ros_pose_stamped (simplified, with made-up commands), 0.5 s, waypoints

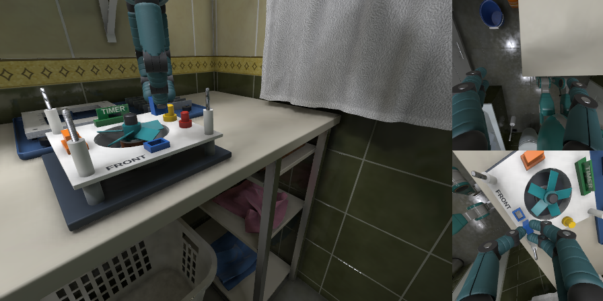R 407 -161 853, 6 -3 -100, 93 -37 7, 1, tips 0 -10 145, 12 10 147, -12 6 145. L 382 269 904, 0 0 -100, 0 -100 0, 126, tips 0 75 145, 12 -74 147, -12 -74 147. Base. Head -40 26. Camera 160 -59 897, 69 -58 -44, -64 -76 0
right_pose: {position: {x: 0.4067, y: -0.1611, z: 0.8530}, orientation: {x: 0.826, y: 0.562, z: 0.017, w: 0.032}}
right_gripper: {position: 0.0013}
right_thumb: {thumb_x: 0.0000, thumb_y: -0.0105, thumb_z: 0.1453}
right_index: {index_x: 0.0115, index_y: 0.0101, index_z: 0.1469}
right_middle: {middle_x: -0.0115, middle_y: 0.0057, middle_z: 0.1455}
left_pose: {position: {x: 0.3823, y: 0.2686, z: 0.9036}, orientation: {x: 1.000, y: 0.001, z: 0.000, w: 0.002}}
left_gripper: {position: 0.1261}
left_thumb: {thumb_x: 0.0000, thumb_y: 0.0751, thumb_z: 0.1454}
left_index: {index_x: 0.0115, index_y: -0.0741, index_z: 0.1465}
left_middle: {middle_x: -0.0115, middle_y: -0.0741, middle_z: 0.1465}
base: {forward: 0.0000, left: 0.0000, turn_left: 0.000}
head: {pan: -0.700, tilt: 0.451}

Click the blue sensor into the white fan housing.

right_pose: {position: {x: 0.4066, y: -0.1612, z: 0.8472}, orientation: {x: 0.826, y: 0.562, z: 0.016, w: 0.030}}
right_gripper: {position: 0.0000}
right_thumb: {thumb_x: 0.0000, thumb_y: 0.0022, thumb_z: 0.1396}
right_index: {index_x: 0.0115, index_y: -0.0048, index_z: 0.1400}
right_middle: {middle_x: -0.0115, middle_y: 0.0006, middle_z: 0.1433}
left_pose: {position: {x: 0.3824, y: 0.2686, z: 0.9036}, orientation: {x: 1.000, y: 0.001, z: 0.000, w: 0.002}}
